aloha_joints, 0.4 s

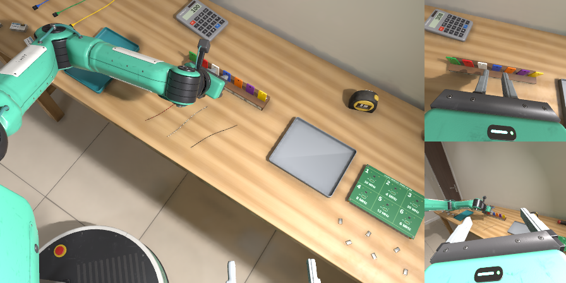R joints 41 25 -17 116 -86 64 -29, 554 -57 367, 18 98 -7, 98 -18 8, 110. L joints 26 59 -31 116 -161 93 79, 584 477 86, 50 50 -71, 71 -71 0, 29. Torso joints 602. Camera 457 -87 975, 7 39 -92, 98 -20 0
[0.458, 1.031, -0.548, 2.026, -2.802, 1.621, 1.371, 0.27, 0.721, 0.429, -0.291, 2.025, -1.498, 1.119, -0.508, 1.00, 0.602]

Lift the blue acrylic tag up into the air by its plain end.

[0.457, 1.021, -0.556, 1.994, -2.813, 1.594, 1.365, 0.27, 0.722, 0.429, -0.291, 2.024, -1.498, 1.119, -0.508, 1.00, 0.602]
